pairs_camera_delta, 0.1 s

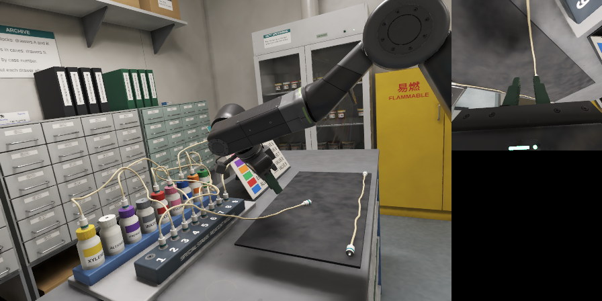R 133 98 732, 55 74 40, -30 -28 91, 24. Base. Camera 356, -13 -97 -19

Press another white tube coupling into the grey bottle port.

position x=+26 y=+3 z=+24 rotation rx=-0.6 ry=-2.3 rz=-9.2 | base forward=+0 left=+0 turn_left=+0.0
